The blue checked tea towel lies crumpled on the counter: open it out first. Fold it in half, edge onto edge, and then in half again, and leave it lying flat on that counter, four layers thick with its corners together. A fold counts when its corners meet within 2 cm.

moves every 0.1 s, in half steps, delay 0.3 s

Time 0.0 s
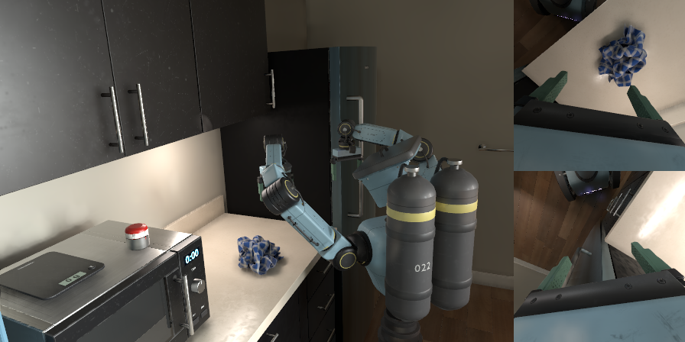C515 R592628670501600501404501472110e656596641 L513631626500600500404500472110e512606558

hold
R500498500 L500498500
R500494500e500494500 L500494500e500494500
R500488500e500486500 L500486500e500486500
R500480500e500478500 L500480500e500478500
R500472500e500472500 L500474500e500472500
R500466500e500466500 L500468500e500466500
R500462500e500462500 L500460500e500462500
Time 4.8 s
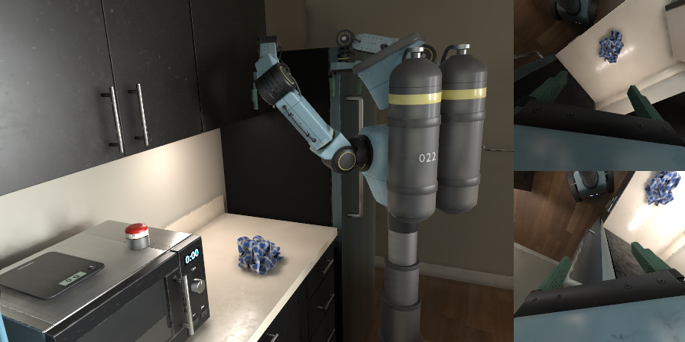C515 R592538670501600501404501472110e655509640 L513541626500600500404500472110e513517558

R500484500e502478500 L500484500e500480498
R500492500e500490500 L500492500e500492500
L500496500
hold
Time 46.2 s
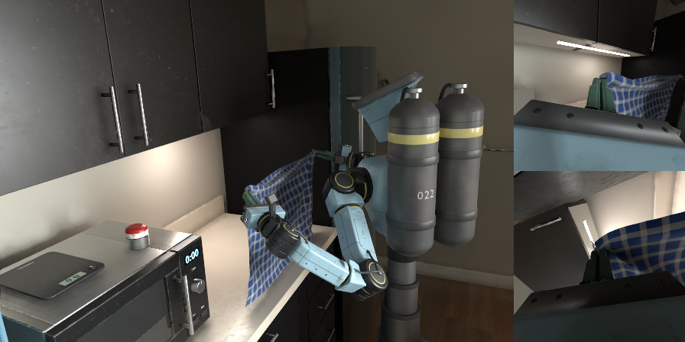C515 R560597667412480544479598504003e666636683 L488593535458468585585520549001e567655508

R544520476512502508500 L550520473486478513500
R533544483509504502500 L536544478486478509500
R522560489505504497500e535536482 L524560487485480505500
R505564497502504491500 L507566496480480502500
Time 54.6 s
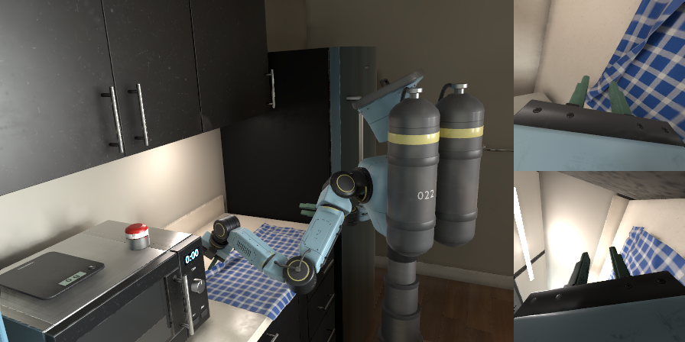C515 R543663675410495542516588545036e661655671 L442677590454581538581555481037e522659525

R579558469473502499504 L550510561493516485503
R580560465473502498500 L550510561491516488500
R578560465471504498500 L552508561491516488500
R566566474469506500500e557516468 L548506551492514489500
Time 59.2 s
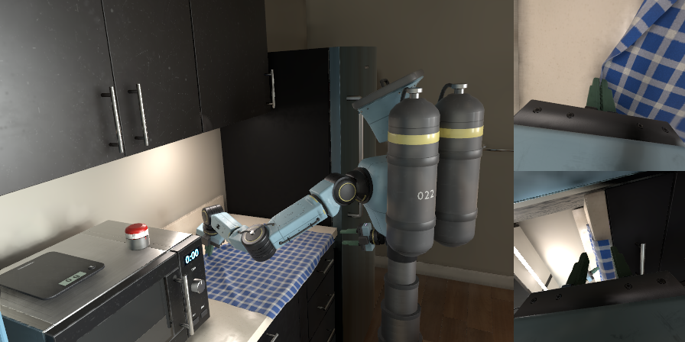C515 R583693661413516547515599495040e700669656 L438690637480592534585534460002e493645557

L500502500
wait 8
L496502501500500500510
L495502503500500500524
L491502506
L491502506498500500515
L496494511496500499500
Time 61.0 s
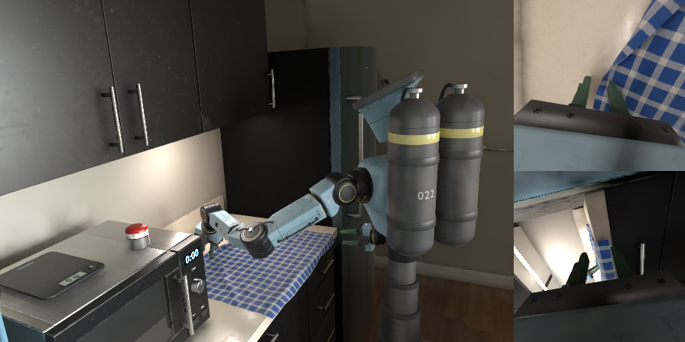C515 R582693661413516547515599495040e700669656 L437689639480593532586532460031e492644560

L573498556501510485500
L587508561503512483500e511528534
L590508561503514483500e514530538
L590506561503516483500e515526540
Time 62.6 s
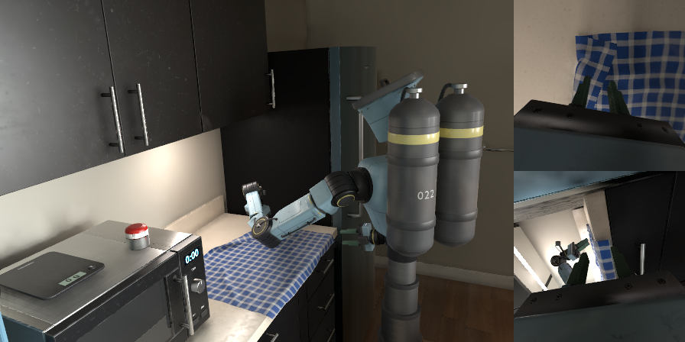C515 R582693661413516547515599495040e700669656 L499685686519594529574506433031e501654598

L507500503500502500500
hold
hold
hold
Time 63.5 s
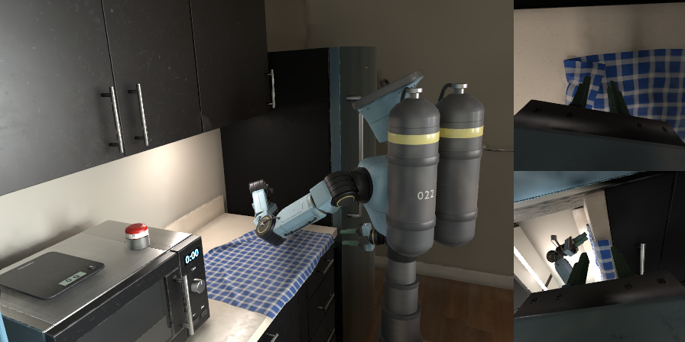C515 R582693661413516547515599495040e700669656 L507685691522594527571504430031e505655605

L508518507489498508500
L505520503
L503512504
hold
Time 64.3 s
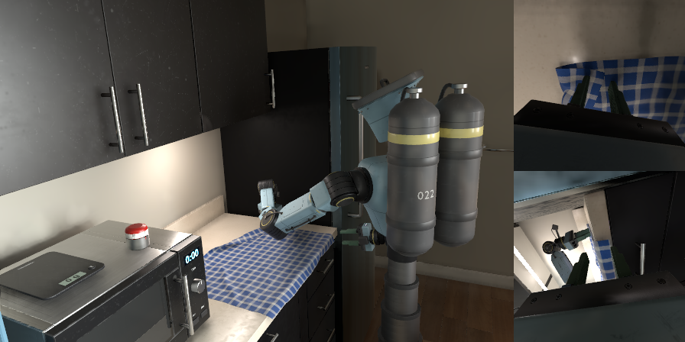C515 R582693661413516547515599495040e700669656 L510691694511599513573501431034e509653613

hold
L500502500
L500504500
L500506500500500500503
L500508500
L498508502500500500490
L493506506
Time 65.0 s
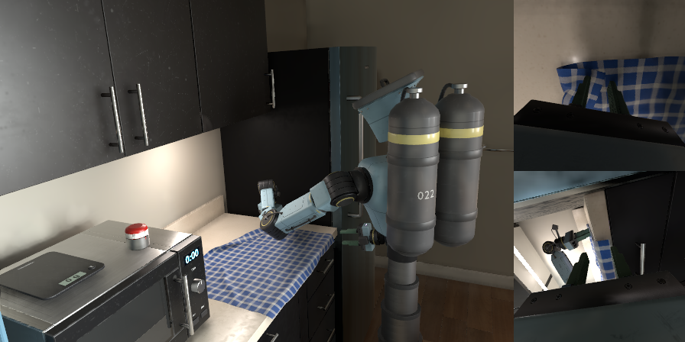C515 R582693661413516547515599495040e700669656 L510691694511599513573502431031e509653613

L491506508500500498490
L493504508500500498492
L493504506500500500490
L493504506500500500491
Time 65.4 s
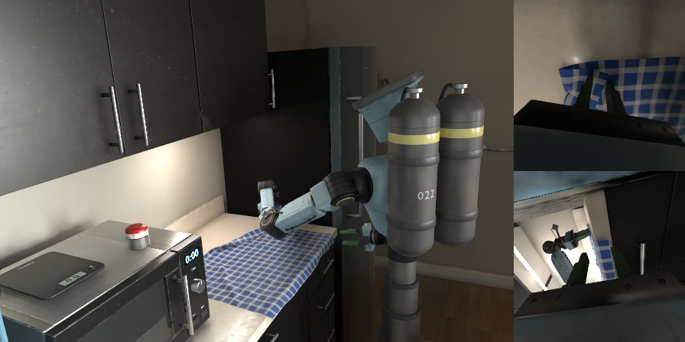C515 R583693661413516547515599495040e700669656 L509691694510599514573502431021e509653614

L493504506500500500494
L493506506
L493508506
L496508503
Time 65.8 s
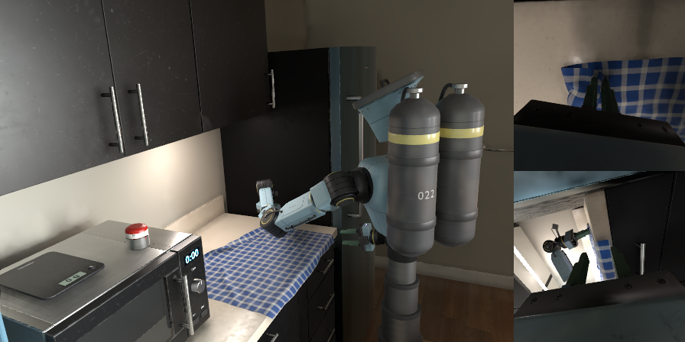C515 R583693661413516547515599495040e700669656 L508691696511598514573502431007e509652615

L498500502500500500495
L500500498
hold
hold
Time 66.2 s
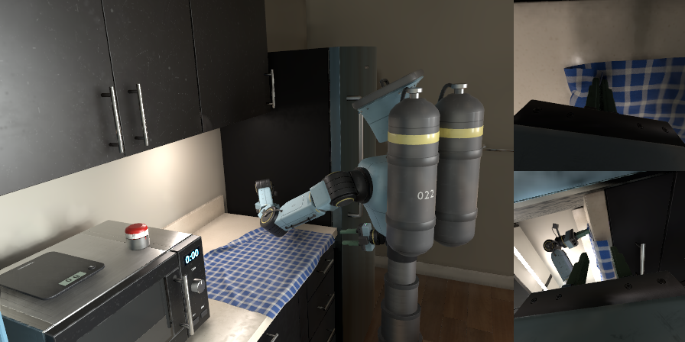C515 R582693661413516547515599495040e700669656 L507691696511598514572502431002e509651616

hold
hold
L498502500
hold
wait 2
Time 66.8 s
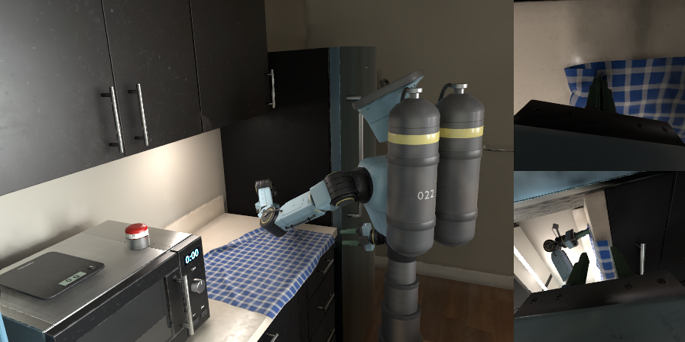C515 R582693661413516547515599495040e700669656 L507691696511598514572502431002e509651616

L496484503503498495500
L493464508507496492500
L483446516511492494500
L472438524515490495500
L458438533522488497500
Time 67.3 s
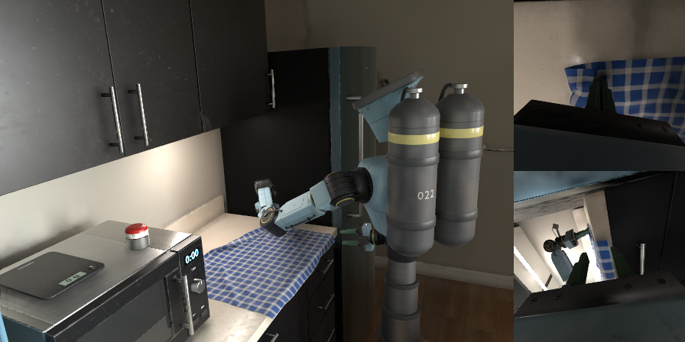C515 R582693661413516547515599495040e700669656 L506690696512598514573501431002e509651616

L445448538524484499500
L438472544525478501500
L434500547523476503500
L438528546522476506500e509508506
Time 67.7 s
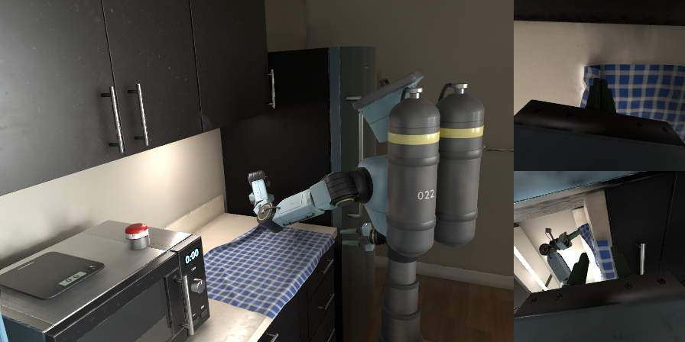C515 R583693661413516547515599495040e700669656 L500678701514595526578506437002e506647616

L443546541520478506500e515516505
L453560530517480505500
L464560522515482503500
L477550515511486502500
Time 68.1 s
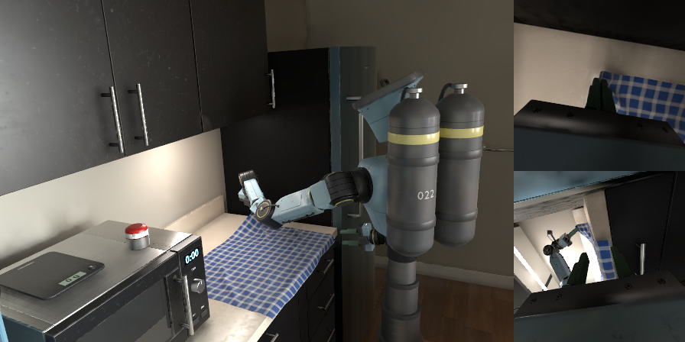C515 R582693661413516547515599495040e700669656 L486676711507590544587516453002e506645618

L485534507506490501500
L495516503
hold
L500504500
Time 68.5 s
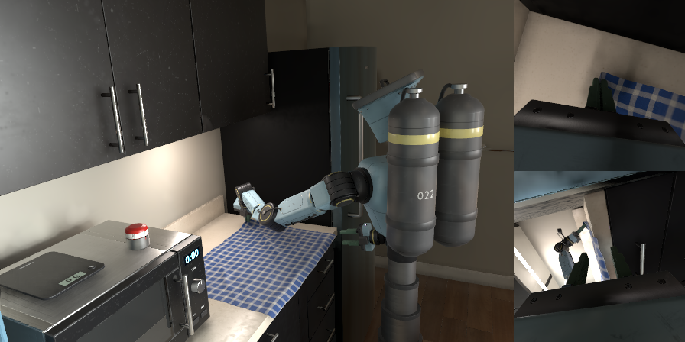C515 R582693661413516547515599495040e700669656 L478688716499584554592522466002e509648618

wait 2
L498504502500500500510
L495504503500500500524
L493500504
L492498502500500498512
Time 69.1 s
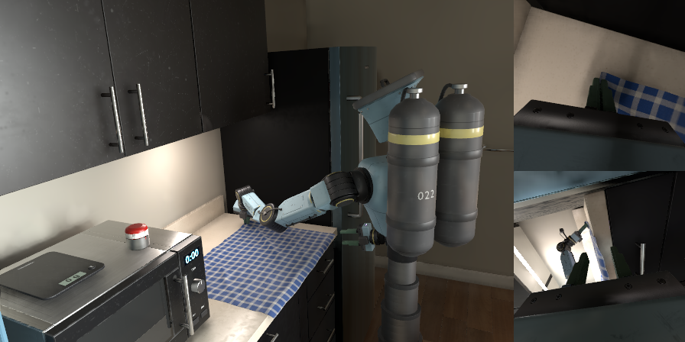C515 R583693661413516547515599495040e700669656 L477689716498584555592523469002e509649618

L497494495504496489500
L499488486510490478500
L501480485515486472500
L502474489519486472504
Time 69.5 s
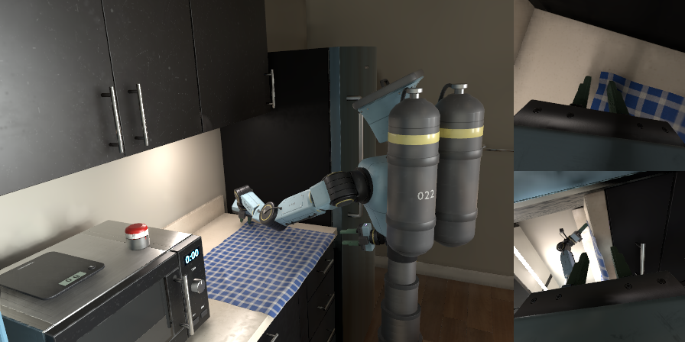C515 R583693661413516547515599495040e700669656 L476689717498584555592522469030e509647619

L505472493520488471500
L504472491519488474500
L503482493511492483500
hold
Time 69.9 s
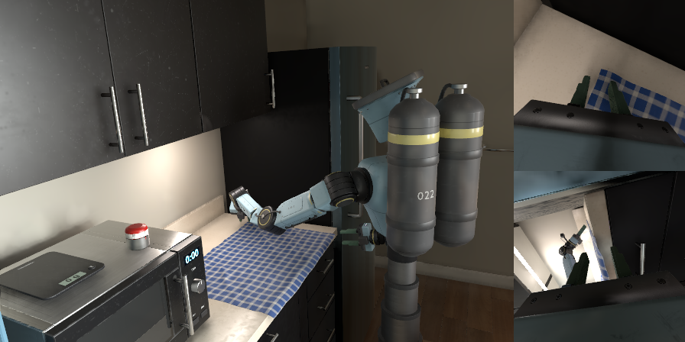C515 R582693661413516547515599495040e700669656 L476685714508577563597507479034e507650614

L500500502
hold
L500498498502500498500
L503492487507496486500e503516487
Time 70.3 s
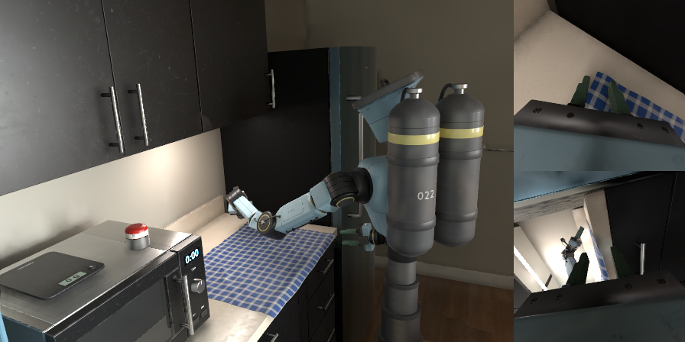C515 R582693661413516547515599495040e700669656 L477681713514569571599496484034e506653610

L504486471511494475504e501524467
L501484447512494469500e496528450
L499484429509494465500e493530436
L502486414507498464500e493530426
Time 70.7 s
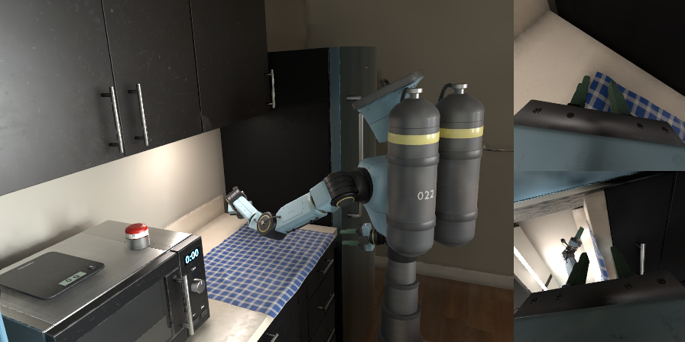C515 R582693661413516547515599495040e700669656 L477680712516567572599492485034e506654609

L504484403507500466500e494526422
L503480397506502470500e499524418
L504480393506502472503e503522418
L506480394505502474500e505520419
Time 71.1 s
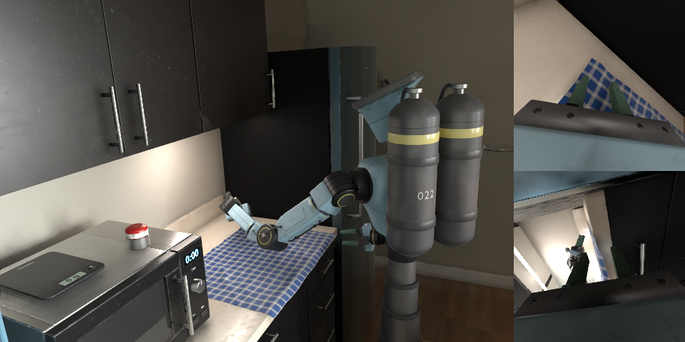C515 R582693661413516547515599495040e700669656 L477677697529556577594469488038e505660596

L507478396503502477500e508514423
L507480398504502481500e513512428
L507480398503502483500e518512429
L507480396501502485500e520508430
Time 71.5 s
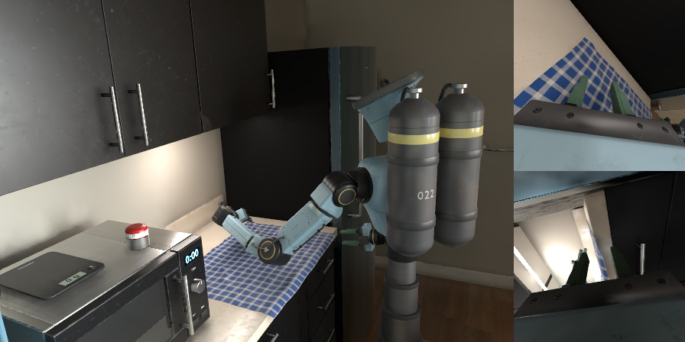C515 R582693661413516547515599495040e700669656 L478673675540546580586451485041e506665577

L505478397502500489500e521506434
L503478397500498492500e523504436
L505478399500498490500
L508478400504494489500
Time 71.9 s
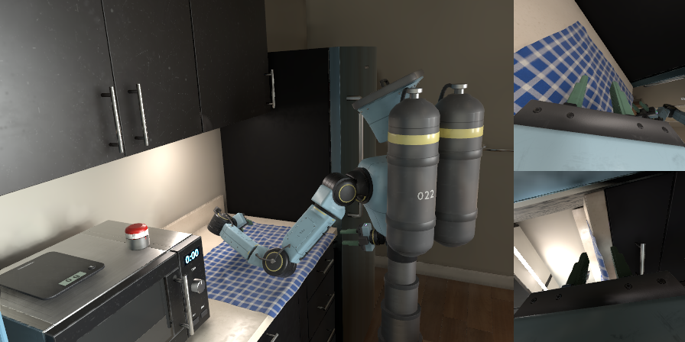C515 R582693661413516547515599495040e700669656 L480668652546539580579441483041e509668562

L510484400509488486500
L513494397511484483500
L517504398508482480500
L518514402504480479500e576518455
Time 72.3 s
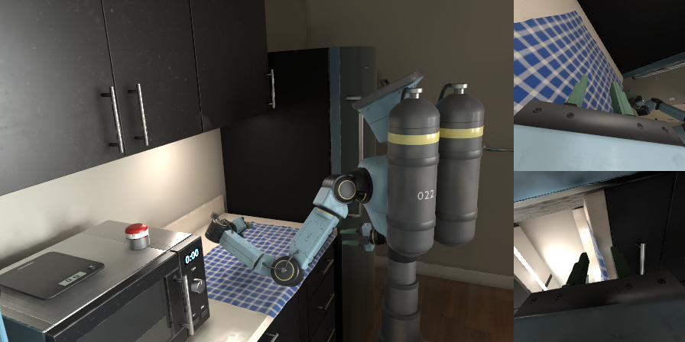C515 R582693661413516547515599495040e700669656 L481663630546535582576436485041e516669548

L521522404502480479500e578514461
L525526405500478480500e582508460
L529526404500476480500e585504459
L526520402498474482500e582496460
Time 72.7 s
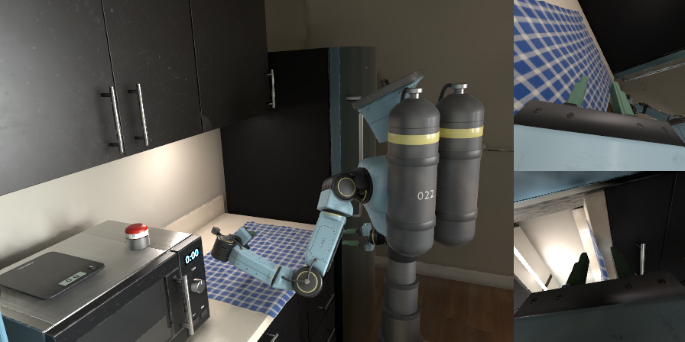C515 R582693661413516547515599495040e700669656 L484663608538524589568427491041e531673536

L522516401496474482500e574490462
L515512399494474483500e566482464
L511510398494474483500e558480467
L514514403494472483500
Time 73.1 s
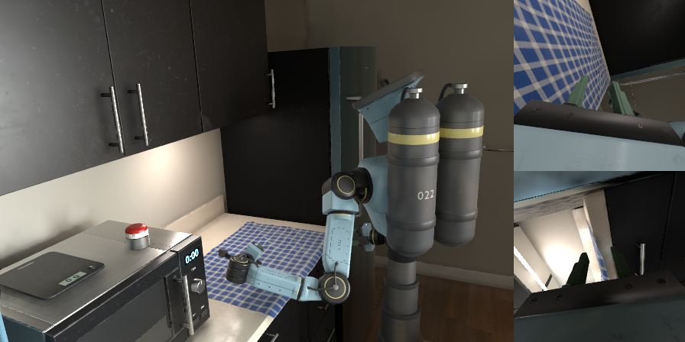C515 R582693661413516547515599495040e700669656 L490668587524520595557418503041e549673527

L519520408496470480500
L522524410498470480500
L525524413500470480500
L525522417500468482500
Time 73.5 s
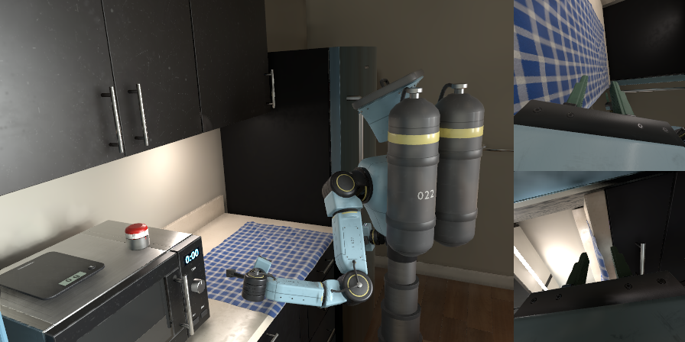C515 R582693661413516547515599495040e700669656 L493671565507522597544412517041e563669520

L524520419501468484500e549488500
L522520422503468485500
L521524426505468485500
L523532436507468484500
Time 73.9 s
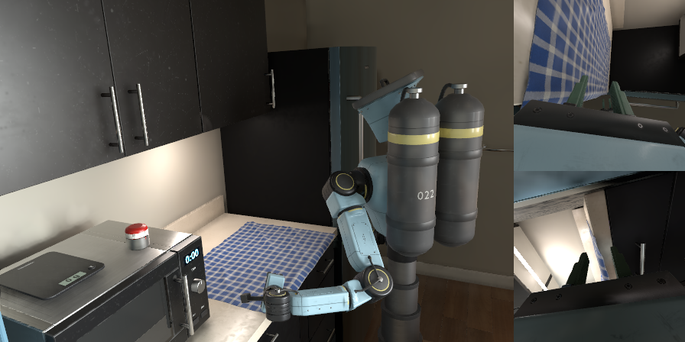C515 R582693661413516547515599495040e700669656 L498676546487523596526407526041e576665517

L523538446511470483500
L516544462513470483500
L504546472513472485500
L499538476512474487500
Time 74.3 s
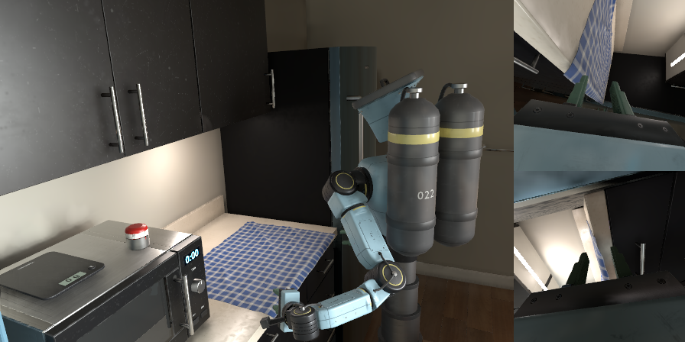C515 R582693661413516547515599495040e700669656 L503680532470522593510404527041e585663518

L499528476508478490500
L503516483503486493500
hold
L500500500500500500500
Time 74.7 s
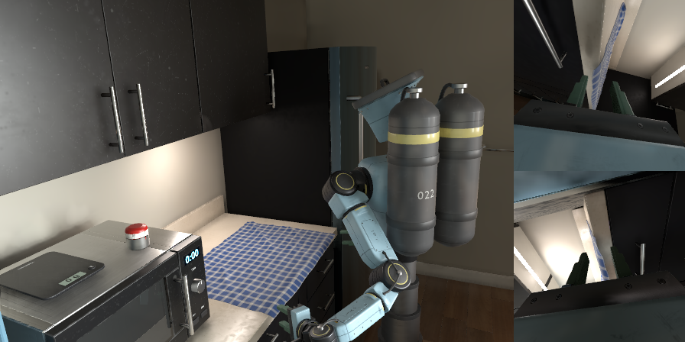C515 R582693661413516547515599495040e700669656 L505690523451518585493402516041e589665522

hold
R498500502500500500494 L496500503500500500493
R486500513 L489502515502500502500e494512509
R475500526500502502489 L479502527505500503495e491518516
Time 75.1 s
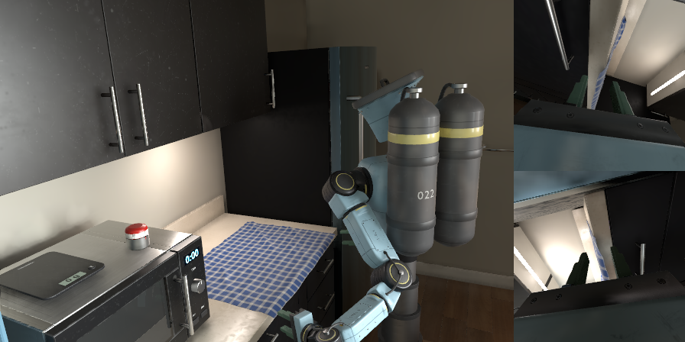C515 R582693661413516547515599495040e700669656 L506692521446518582489402514041e590665523

R468500531 L474502534505500503500
R470498531500500502497 L476502532505500503497
R477498525499500504500 L481502525505500503500
R483500518 L485502517
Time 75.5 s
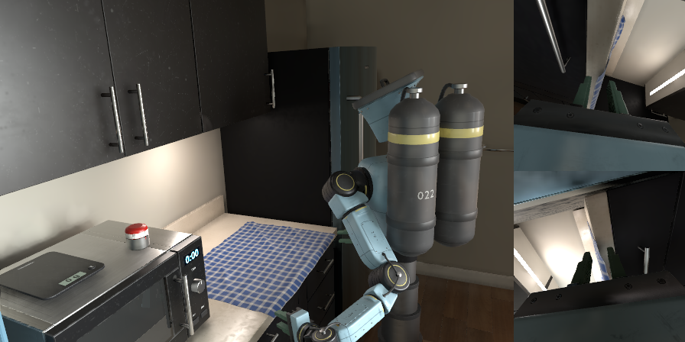C515 R579694664414515548515599495029e697669657 L502693525446515583490401512029e589667525

R491500508 L494502509502500502500
hold
hold
R500500500500500500474 L500498500500498500474
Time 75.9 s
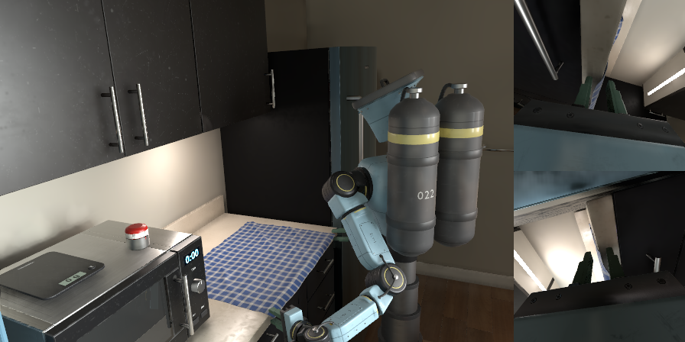C515 R574693669413514548513599494026e693669658 L499693529445512583492401509026e588670527

hold
L500500500500500500500
hold
hold
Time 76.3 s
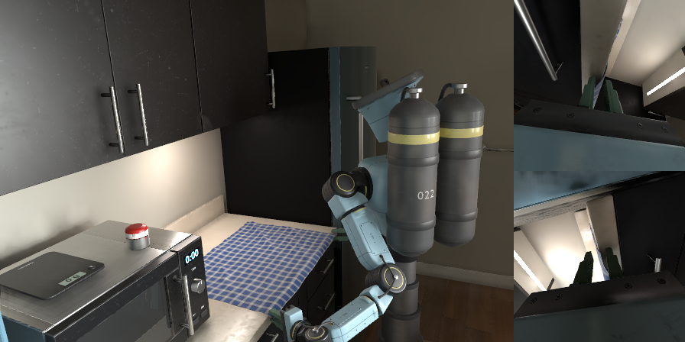C515 R574693669413514548513599494016e693669658 L499693530445512583492401509009e588670527

hold
R502488498502500502500 L502494498500504498500
R503474495503500504500e504494507 L501480496502506500500
R503458495504502507500e504492509 L501462496504506501500
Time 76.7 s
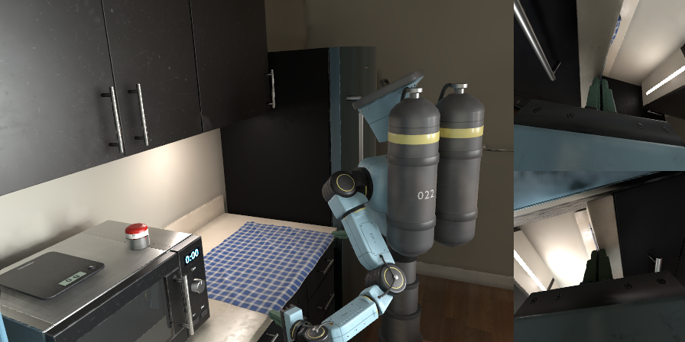C515 R574693669413514548513599494002e693669658 L499692530445511583493401508002e588670527

R503446495506502509500 L501446496506504507500
R501430496507500513500 L501430494504504511500
R501418494508500517500 L503418493505504515500
R503408493510500518500e504490509 L503406493506504517500e502490489
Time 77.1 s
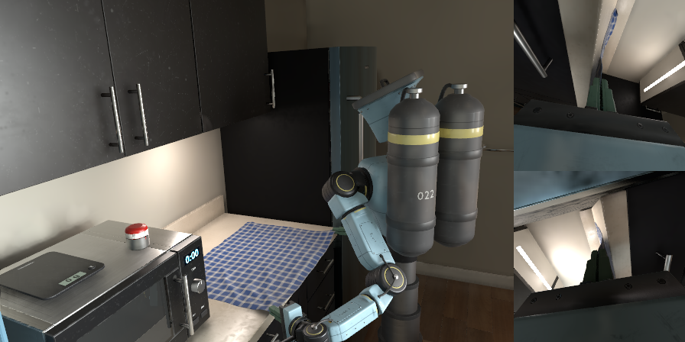C515 R575687669413510549509600496002e693668660 L499687529448509585494400507002e587669525

R503398493510498520500e501486514 L502398491504504520500e500490490
R503394493511498522500e497486515 L500394492504502520500e497488486
R502394491511498522500e493490514 L500394492506502519500e497488484
R502394491511498522500e488490513 L500394492506500519500e494486483
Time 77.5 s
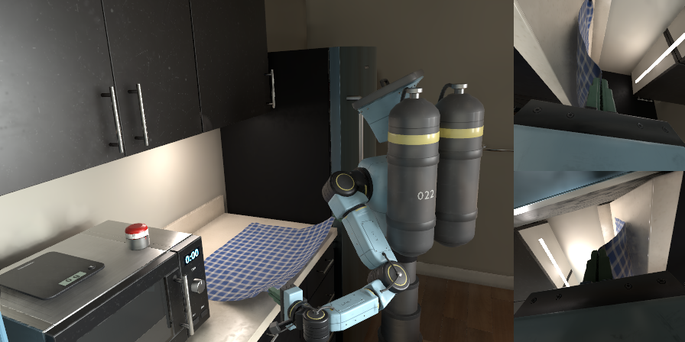C515 R575668667413496549497600502002e694667661 L499668528450500587505400504002e588666523

R502394491511500522500e485488515 L500394492504500520500e492484483
R502394491513500522500e481488516 L502394491504500520500
R502394491513498522500e477488517 L502394491504500520500
R502394491513498524500e475486518 L502394491504498520500
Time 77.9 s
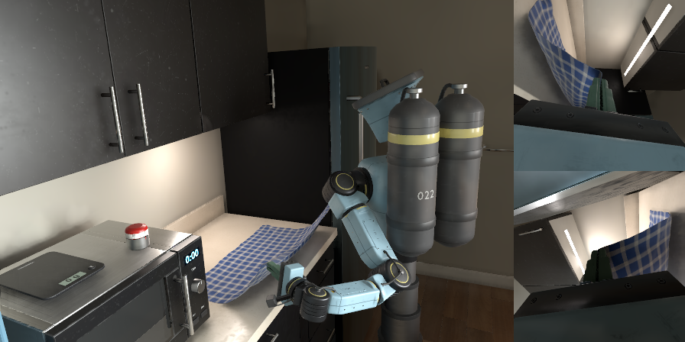C515 R575648666414481547483598509002e693664664 L500648526451492587518402501002e588663519

R502396491513498524500e471484518 L500396492506498519500
R503400493513500522500e467482519 L500400492506498519500
R503404493512500520500e465480520 L501404494506498517500
R503408493512500520500e465480518 L503406493507498515500
